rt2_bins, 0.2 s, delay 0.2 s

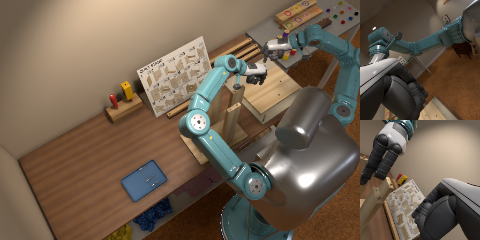R 435 -193 1280, 16 26 -95, 75 59 29, 0, tips 21 44 80, 17 47 124, 6 43 75. L 362 -94 1271, -18 -27 -94, 28 91 -32, 0, tips 21 -44 81, 17 -48 124, 6 -43 74. Base. Camera -131 663 2397, 42 -29 -86, -59 -81 -2

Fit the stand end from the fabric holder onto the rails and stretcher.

0 128 128 128 128 128 128 255 128 128 128 128 128 128 128 128 128 128 128 128 128 128 128 255 128 128 128 128 128 128 128 128 128 122 80 131
